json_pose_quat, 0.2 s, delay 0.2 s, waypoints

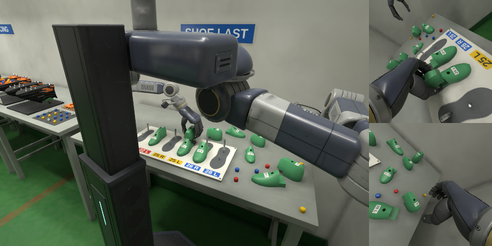R 424 -377 155, 0 0 -100, 94 35 0, 61, tips 15 9 124, 21 85 125, 4 84 125, -13 85 122, -28 87 109. L 328 88 67, 0 0 -100, -23 97 0, 36, tips 14 -20 124, 21 -71 125, 4 -72 125, -12 -70 122, -28 -68 109. Base. Camera -311 -438 545, 67 59 -45, 66 -75 0
{"right": {"position": [0.424, -0.377, 0.155], "rotation": [0.002, 0.572, 0.820, 0.000], "gripper": 0.061, "thumb": [0.015, 0.009, 0.124], "index": [0.021, 0.085, 0.125], "middle": [0.004, 0.084, 0.125], "ring": [-0.013, 0.085, 0.122], "little": [-0.028, 0.087, 0.109]}, "left": {"position": [0.328, 0.088, 0.067], "rotation": [0.000, 0.116, -0.993, -0.002], "gripper": 0.036, "thumb": [0.014, -0.020, 0.124], "index": [0.021, -0.071, 0.125], "middle": [0.004, -0.072, 0.125], "ring": [-0.012, -0.070, 0.122], "little": [-0.028, -0.068, 0.109]}, "base": [0.000, 0.000, 0.000]}

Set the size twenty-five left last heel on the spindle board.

{"right": {"position": [0.424, -0.377, 0.154], "rotation": [0.000, 0.566, 0.825, 0.000]}, "left": {"position": [0.328, 0.088, 0.057], "rotation": [0.003, 0.116, -0.993, -0.002], "gripper": 0.022, "thumb": [0.015, -0.054, 0.114], "index": [0.021, -0.054, 0.120], "middle": [0.005, -0.061, 0.122], "ring": [-0.012, -0.063, 0.120]}, "base": [0.001, 0.000, -0.001]}
